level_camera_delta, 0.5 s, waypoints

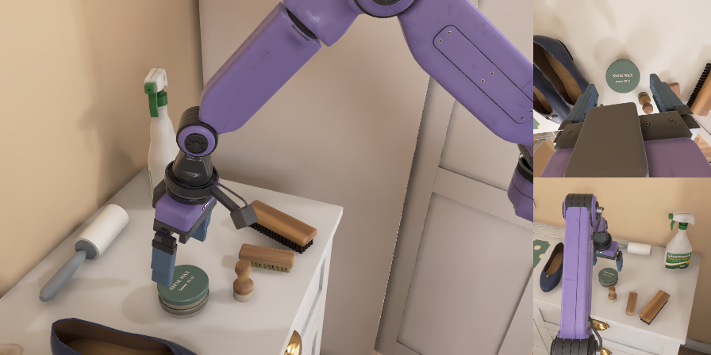R -119 502 555, -19 98 7, 36 0 93, 94. Camera 604, 1 55 83, 100 -2 0

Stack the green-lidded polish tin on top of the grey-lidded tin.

R500464500499500499500
